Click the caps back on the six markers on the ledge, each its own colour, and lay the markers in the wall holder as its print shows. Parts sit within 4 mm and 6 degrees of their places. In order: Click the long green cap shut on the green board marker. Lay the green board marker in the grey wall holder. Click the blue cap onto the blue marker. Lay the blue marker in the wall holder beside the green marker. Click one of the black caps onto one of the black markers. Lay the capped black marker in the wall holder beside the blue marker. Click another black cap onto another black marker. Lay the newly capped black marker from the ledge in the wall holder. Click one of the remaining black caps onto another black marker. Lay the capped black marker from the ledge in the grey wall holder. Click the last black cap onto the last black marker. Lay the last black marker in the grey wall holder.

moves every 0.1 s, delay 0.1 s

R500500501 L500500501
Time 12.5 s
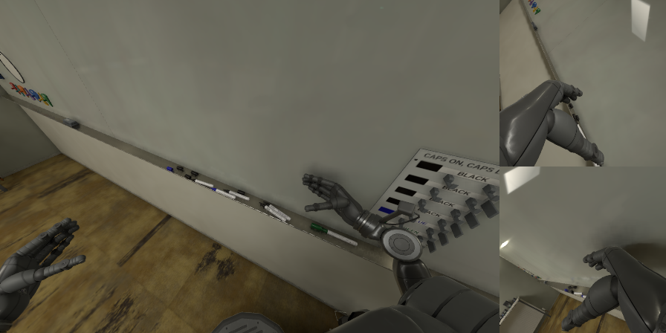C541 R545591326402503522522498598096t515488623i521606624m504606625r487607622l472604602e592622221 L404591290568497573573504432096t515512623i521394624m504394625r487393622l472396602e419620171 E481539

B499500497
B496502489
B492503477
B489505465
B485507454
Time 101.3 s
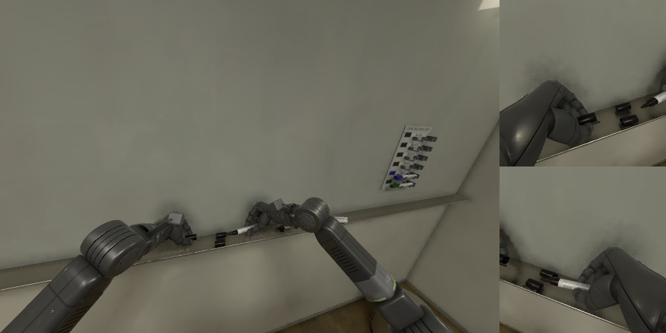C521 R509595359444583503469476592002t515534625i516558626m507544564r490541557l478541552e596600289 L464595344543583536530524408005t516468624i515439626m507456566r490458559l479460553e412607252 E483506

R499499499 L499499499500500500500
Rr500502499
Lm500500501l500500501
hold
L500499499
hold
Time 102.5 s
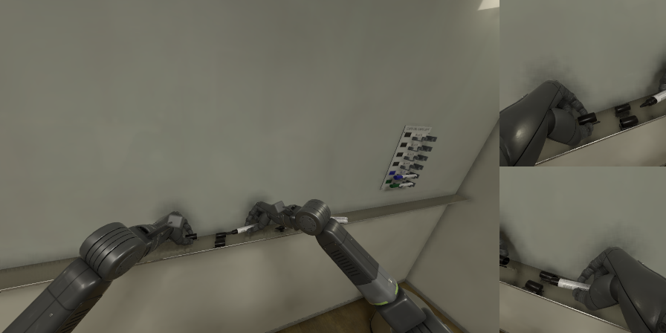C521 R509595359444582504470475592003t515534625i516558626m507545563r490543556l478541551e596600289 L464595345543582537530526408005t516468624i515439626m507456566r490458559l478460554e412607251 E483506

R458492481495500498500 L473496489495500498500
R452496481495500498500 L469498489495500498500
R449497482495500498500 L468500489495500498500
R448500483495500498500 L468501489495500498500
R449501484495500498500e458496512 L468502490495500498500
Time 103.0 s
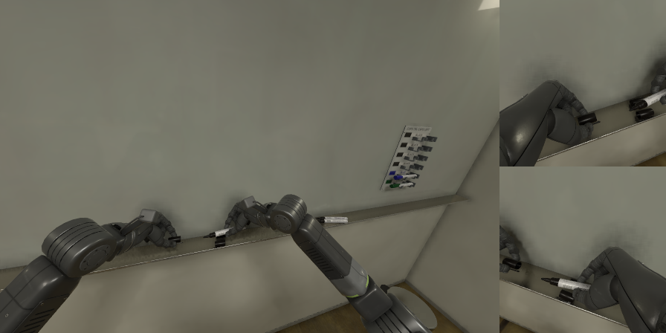C521 R490593351446584498469483594003t515534625i516558626m507545563r490543556l478541551e582599296 L452595340545584530530517406005t516468624i515439626m507456566r490458559l478460554e405605247 E483506

R449504485495500499500e458496509 L468504492495500499500
R448506486495500499500e457496507 L468506492494500499500
R450509488495500498500 L470507493494500499500
R458512492495500498500 L474508496495500498500
R470513496496501499500 L481509499496500498500
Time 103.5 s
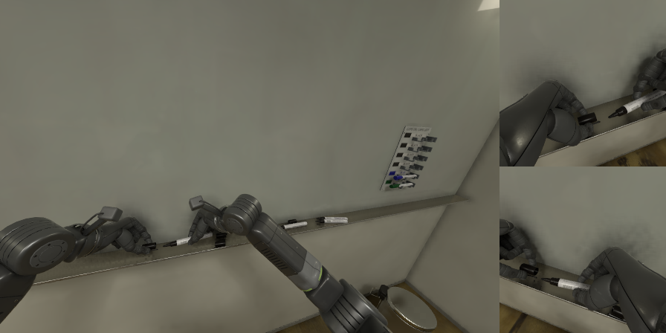C521 R464596344448585490469493595003t515534625i516558626m507545563r490543556l478541551e560598300 L436598336548585522531507405005t516468624i515439626m507456566r490458559l478460554e397603241 E483506

R484514499 L491511500497500499500
R495512499499500500500 L498511499
R502510500 L502510499
R502507499 L502507499
L501503500
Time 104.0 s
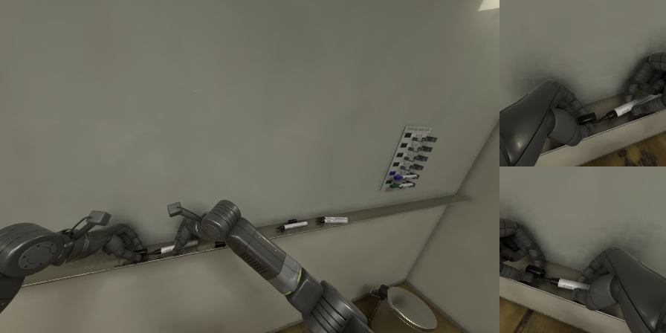C521 R455603343450585486469497595003t515534625i516558626m507545563r490543556l478541551e553599299 L431603335549585518531503405005t516468624i515439626m507456566r490458559l478460554e396604238 E483506

hold
R501499500
L501499499
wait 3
R502498499 L502498499
R503498499
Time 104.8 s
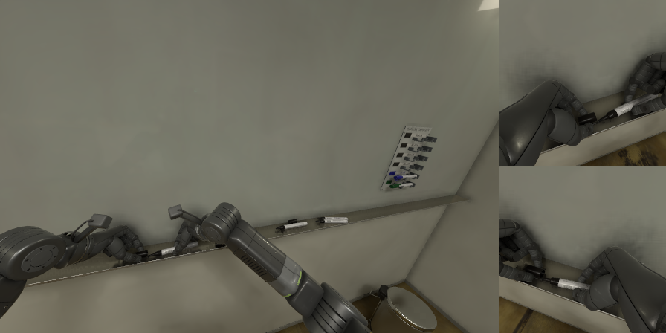C521 R455604343450585486469497595003t515534625i516558626m507545563r490543556l478541551e553600299 L431604336549585519531503405005t516468624i515439626m507456566r490458559l478460554e396605238 E483506

hold
hold
hold
R501499499500503500500
R501498499500506500500 L501498499
R500498498500508500500
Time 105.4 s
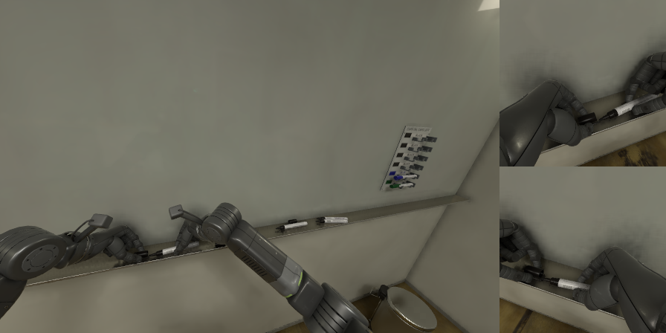C521 R456604343449585487472497596003t515534625i516558626m507545563r490543556l478541551e554600299 L432604335549585519531503405005t516468624i515439626m507456566r490458559l478460554e396605238 E483506

R500498498500508500500 L502498498
R498499498 L504498499
R495499497 L506499501
R494499497 L508499502
R494498497 L508499502
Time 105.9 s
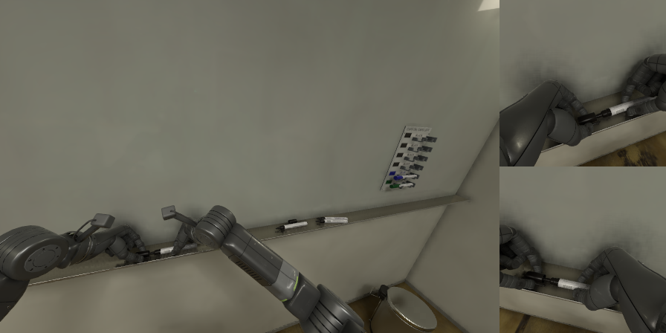C521 R454604343448585492480497598003t515534625i516558626m507545563r490543556l478541551e551601299 L433604336549585519531503405005t516468624i515439626m507456566r490458559l478460554e397605238 E483506

R495498497 L508498501
R495498497 L508498501
R497499498
hold
Lt502495499i501506498
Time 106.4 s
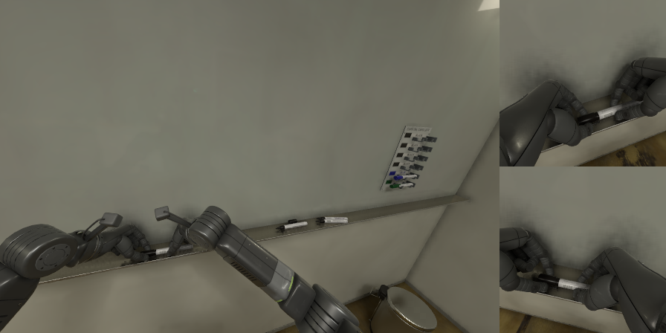C521 R452604342449585492480497598003t515534625i516559626m507545563r490543556l478541551e549600298 L436604336549585519531503405005t515468624i515439626m507456566r490458559l478460554e398605240 E483506

Lt502494499i501507498l501500499
Lt502493498i501508498m500499499r500500499
R500498499t500506498i501493498 Lt501496499i500503499m500500499l500500499
Rt501500500i500499500 L502498500t499500500i500499500m500501500r500500501l500500501
R500497499502500501500t500499500i500501500 L502497499501500500500t500501500m500501501r500500501
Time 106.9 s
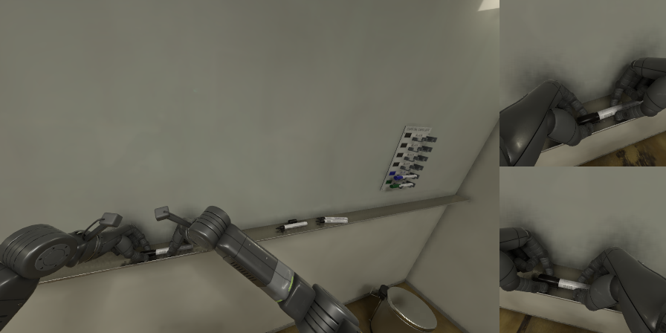C521 R452604342448585492480497598003t515533625i516559626m507545563r490543556l478541551e549600298 L436604336549585519531503405006t516468624i515439625m507456566r490458559l478460553e398605240 E483506

R501497498504500501500t501499500i500502500 L502497498503500501500t500502500i500498500m500500501l500500501
R503496495506497501500t501498500i500502500 L501496495506500502500t501503500i500498500
R505494492508491501500t500498500i499503500 L501493492508500503500t500503500i499497500e494503488
R506492491509490500500t500493500i499508500m500498503r500498504l500499501 L502491489508500504500t500508500i500491500m500500502r500500502l500500502e493502488
R508491490509494498500t500488500i500512500m500498505r500499503l501498505 L503491488506500506500t500515500i500487500r500502503
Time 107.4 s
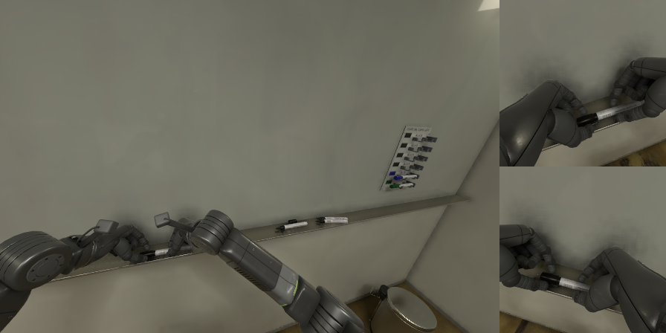C521 R452602340448585496473488595008t515531625i515562626m507545563r490543556l478541551e551602298 L436602335547585526531512406010t515471624i515436625m507456567r490458560l478460554e397607237 E483506

R512493491507499496500t500484500i500516500m500499507r500498507l500499504 L501493488503499508500t500518500i500483500m500500502r500502503
R520497496505501493500t500483499i500516499l500499503 L497497488500498509500i500487500m499500505r500501503l501500502
R529500499504502492500m499501506r500500504l500500502e520494504 L494500487498498509500i500492500m499500505
R537500500503502492500t500494500r500500502 L493501486498499509500r500500502
R538500500503502492500t500498500i500502500r500500502l501500502 L493500486498499510500m500500502r500500502l500500501
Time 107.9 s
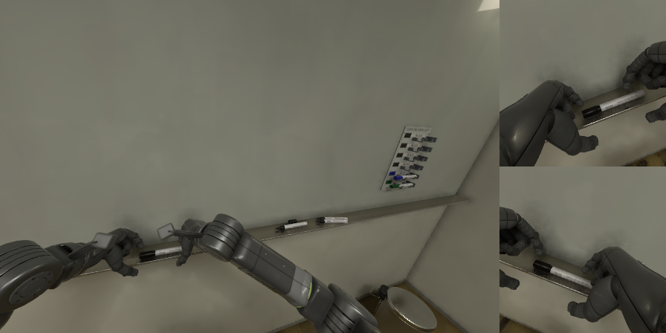C521 R462601338457590504470481593038t515510624i515583625m506544572r490541564l478540556e558600299 L434601329534590529531519407039t515490624i515416626m506457573r490460564l478460557e394606234 E483506

R533500500503501492500m500500501 L494499487498498510500
R522502499503501493500r500500502l500500502 L496501491498498507500
R511505499r500499501l500500502 L498504495l501501501
R503508499 L500507498500500501500
R500509500 L501507499
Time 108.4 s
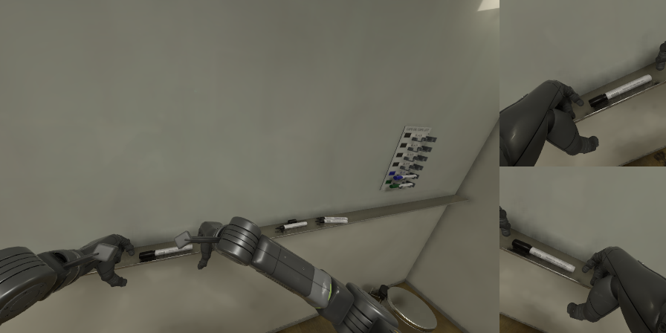C521 R474603338466594509470480593040t515509624i515584625m506544574r490540566l478539559e568599299 L431603324523594527531520407039t515491624i515416626m506457574r490460566l478460559e391604232 E483506

R500506500 L501506500
Ll500500501
hold
hold
R496499498 L505499499
R492499496 L508499500
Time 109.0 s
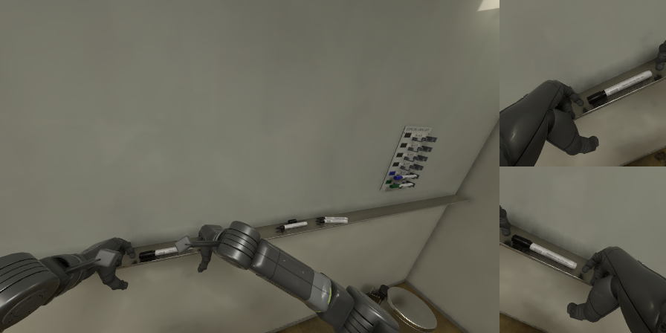C521 R474605338466594509470480593040t515509624i515584625m506544574r490540566l479539559e568601299 L431605325522594527530520407039t515491624i515416626m506457574r490460566l479461560e392605230 E483506

R491499496 L510499501499500501500
R492498497 L508498502
R494499503 L505499506
R494499508 L500499510
R495499511 L498499513
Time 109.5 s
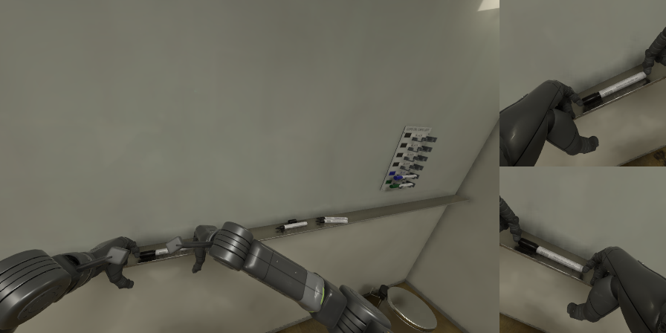C521 R470605338466594509470480593040t515509624i514584625m506544574r490540566l479539559e564601299 L434605326522594527531519407040t515491624i514416625m506457574r490460566l479461560e393606233 E483506

R495499511 L498499513
R495499512 L499499513
R494499510i502500500e494494503 L500499512
R492499505i502500501 L503499509i502500500
R491499499i503500501 L508499505
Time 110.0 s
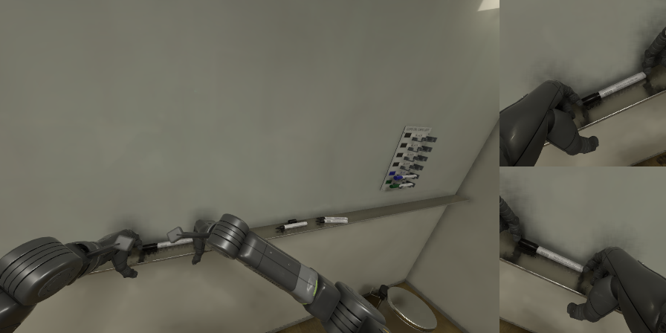C521 R468605345466594509470480593040t515509624i514585625m506544574r490540566l479539559e562599300 L432605332521594527531519407040t515491624i514416625m506457574r490460566l479461560e395605237 E483506

R489499495i503499501 L512499503
R488499493 L514499503501502499500i505501500
R487499493i505498500 L515499503
R487499493 L516499503i506502501
R487499492i506498501
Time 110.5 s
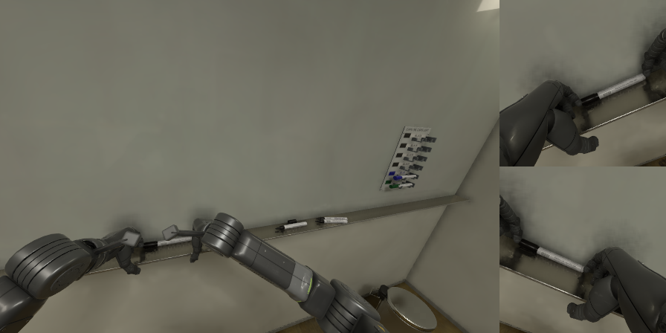C521 R467605346468594511474480594040t515509624i512585625m506544574r490540566l479539559e559598301 L433605334520594527534520408040t515491624i512415624m506457574r490460566l479461560e397605239 E483506

R488499492i507498501 L514499502
R492499493 L511500500i507502501
R496499494i508498501 L507500499
R500499495i508497501 L503499497i508502501
R503499496 L500499495
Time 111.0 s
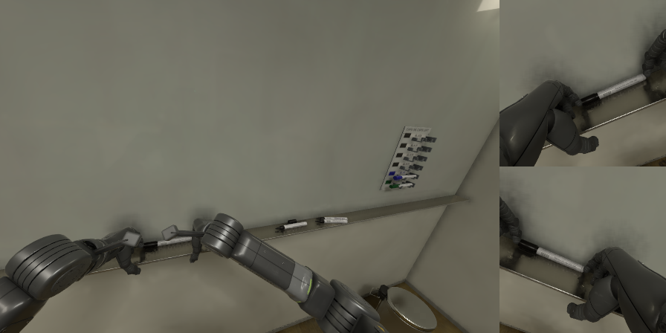C521 R467606346467594511474480594041t515509624i513585625m506544574r490540566l479539559e560598300 L433605334520594528534520408040t515491624i513415625m506457574r490460566l479461560e397605239 E483506

R503498492i507496501 L502499493i507503501
R503498488 L506499490
R502498486 L508498489
R501499486 L509498488
R500499486i503499500 L508499488i503501500
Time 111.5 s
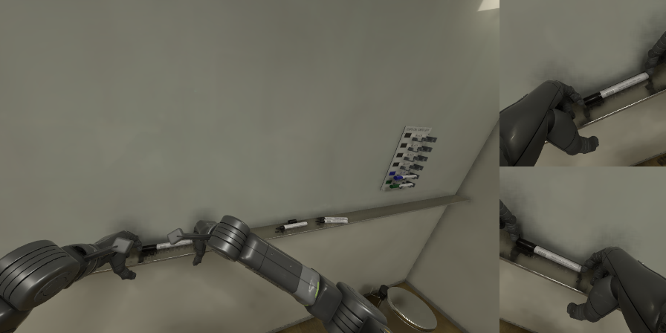C521 R469605343466594510471480594039t515509624i518583626m506544574r490540566l479539559e563599300 L432605330521594527532520407039t515491624i517417626m506457574r490460566l479461560e395605235 E483506

R501499486i503500500 L508499489
R502499490i502500500 L505499492i502500500
R503499495 L501499495
R504499499i502500500 L498499497i501499501
R506499500500499500500 L496499497
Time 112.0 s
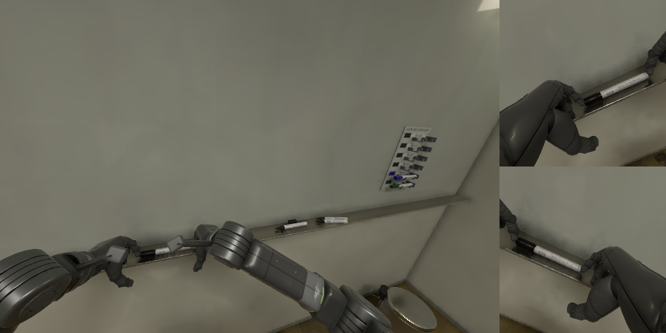C521 R471605339466594509471480594039t515509624i518583626m506544574r490540566l479539559e565601299 L433605326522594527531520407039t515491624i518417626m506457574r490460566l479461560e394606233 E483506

R505499500i500501500
Ri496501500 L499499498i498500499
Li497500499
hold
hold
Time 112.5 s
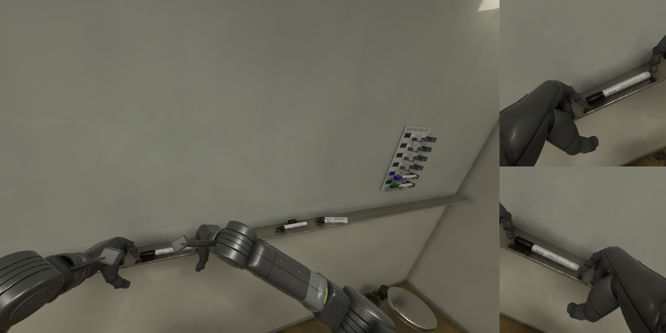C521 R472605339466594509470480593040t515509624i516584626m506544574r490540566l479539559e566601299 L432605325522594527530520407039t515491624i517416626m506457574r490460566l479461560e393606232 E483506

R501493500t500506500i499496499 L499492499t500495500i499505500e496494502
R502486500t500511500i499490499e500491505 L496484498t500489500i500511500
R502482500t500512500i500488500 L486479497503501497500t500489500i500512500
R500484499t500510500i500488500 L475479497506502493500t500490500i500512500
R487489501498500497500t500509500i500489500 L461483498508503491500t500491500i500505500
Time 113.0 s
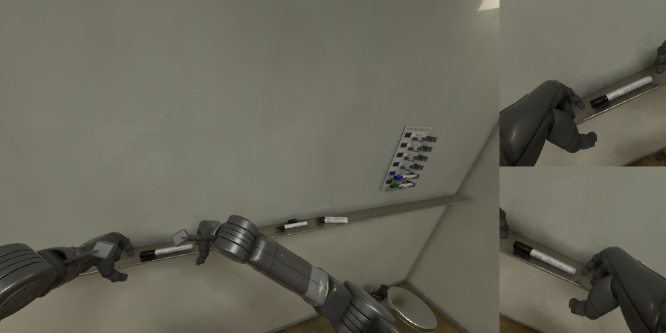C521 R473601339466594509470480593026t515518624i515575625m506544574r490540566l479539559e566598300 L430600325524593528530521407026t515482624i515425626m506457574r490460566l479461560e390603231 E483506

R473493503497501493500t500508500i500495500 L454486501508503490500t500498500i500505500
R460497505496501491500t500503500i500495500 L456492502508503490500t500497500
R455498505496501491500t500503500 L466495503508503491500i500504499
R459500505495501491500t500502499i500496499 L481497502506502494500t500493498i500507498m500500498r500499498l500500498
R468502503496502492500t500501500i500499500 Lt500499500i500501500m500499500r500499500l501500500
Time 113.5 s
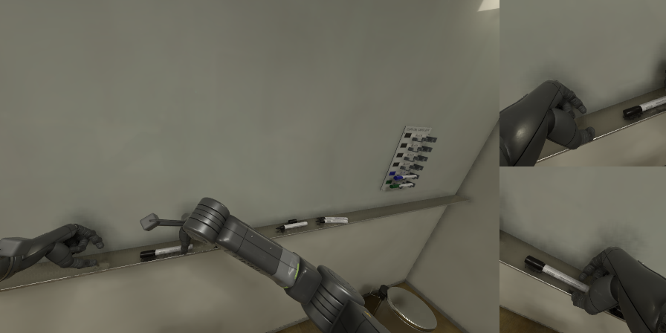C521 R459599341476597504469489595012t515527624i515565625m506544574r490540566l479539559e549590303 L411594326540583538529528408015t515475625i515433625m506457574r490460566l479461560e385602219 E483506

R483508502496501494500t500502499i500497499 L501499499t500496499i500503499l500500499
R495512501496500497500t501506499i501494499m500500498r500501498l500500498 Lt501494499i501506499m500500498r500500498l500500498
R501513500496500499500t500500501i500501500m500500501r500501500l500499500 Lt500501501i500498501m500500501r500500501l500500501
R502509499496500499500t500501500i500499500m500500501 Li499496501l500500501
R501504498t499497501i499504501r500500501 Lt499504501
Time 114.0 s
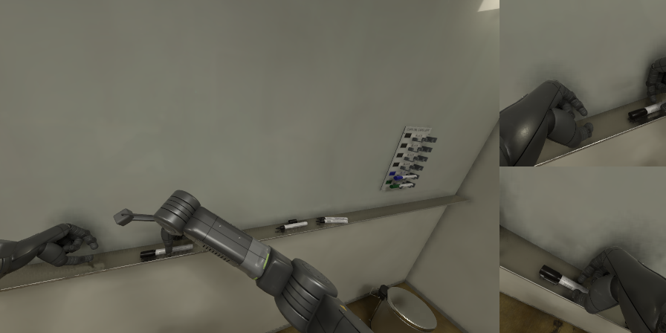C521 R451603342486599496470499595005t516532624i516560624m506544573r490541565l478539558e537586302 L409594326542581540529530409006t516469623i516439624m506456572r490459564l478461558e384603218 E483506

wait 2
Rl501501500
hold
Rt500498500i499502500
hold
L503499500
hold
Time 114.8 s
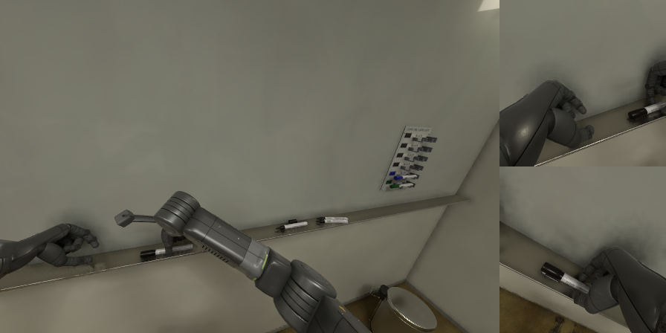C521 R451605342487599494470501595009t515530624i515564625m506544574r490541566l479539559e536586302 L409594326542582540529530409012t515472624i515434625m506456574r490459566l478461559e384603218 E483506

Rt500497501
L501498499
Ri500501501
hold
Rt500504500i501496500
Rt500505500i501494500
Rt500505500i501493500
Rt500505500i500494500
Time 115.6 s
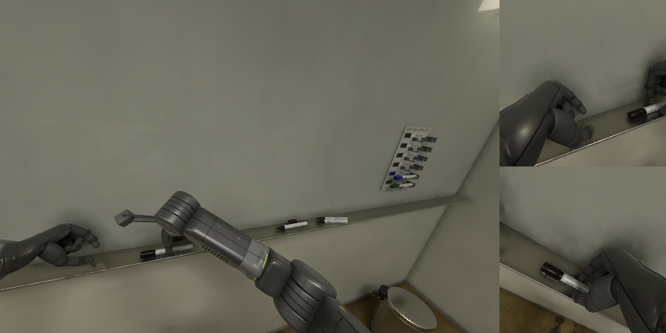C521 R451605342487599494470501595005t515532625i516562626m506544574r490541566l479539559e536586302 L409594326542581540529530409012t515472624i515434625m506456574r490459566l478461559e385603218 E483506

Rt500503499i500496498
Rt500507497i501492496m500500498r500500498l500500498
Rt501512495i502488495m500500497r500500497
Rt501512496i502489496l500500497
R501497500m500500497r500500497
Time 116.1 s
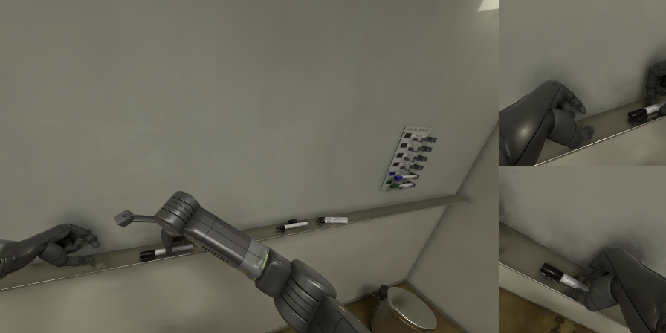C521 R451605342487599494470501595003t515534624i516559625m506544573r490541564l479539558e536586302 L409594326542582540529529409012t515472624i515434625m506456574r490459566l478461559e385603218 E483506

R502495499m500500497r500500497l501501498
R502490499m500500497l501501498
R502485498m500500497r500500497l500501498e499490503
R501483497504500502500
R502484497511500504500i501490497m500500497r500501497l500500498
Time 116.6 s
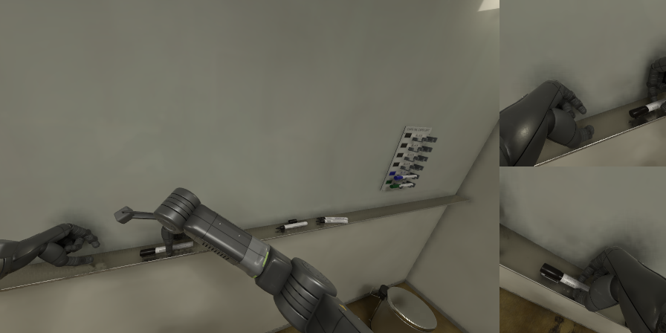C521 R451602341487599494470501595003t515534624i516559625m506544569r490541560l479540554e536584302 L409594326542581540529530409012t515472624i515434625m506456574r490459566l478461559e385603218 E483506

R503487496517500505500
R503488495518500506500m500500497r500501498l500501498
R502490495515500505500
Rm500500497r499501498
hold
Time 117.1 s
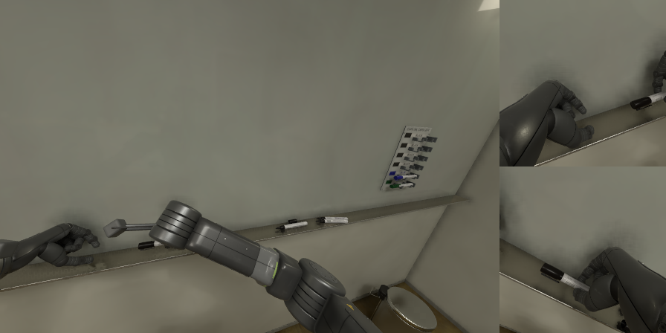C521 R451595340479596518471476593003t515534624i516559625m506544565r490542557l478541552e542587303 L409594326542581540529530409012t515472624i515434625m506456574r490459566l478461559e384603218 E483506

hold
hold
hold
B500495500
B500485501
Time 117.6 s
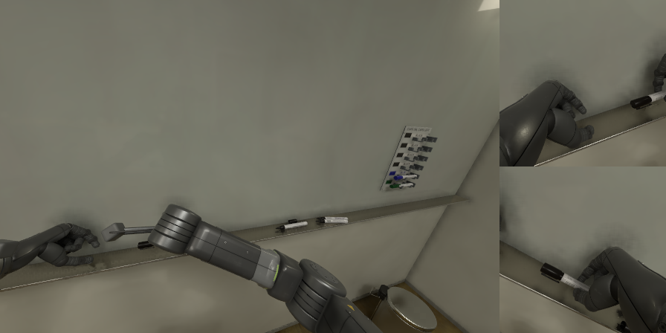C521 R451595341478596520471474592003t515534624i516559625m506544563r490542556l478542551e542587303 L409594326542581540529530409012t515472624i515434625m506456574r490459566l478461559e385603218 E483506

B501474502
B501463502
B501454502
B502446503
B502440503
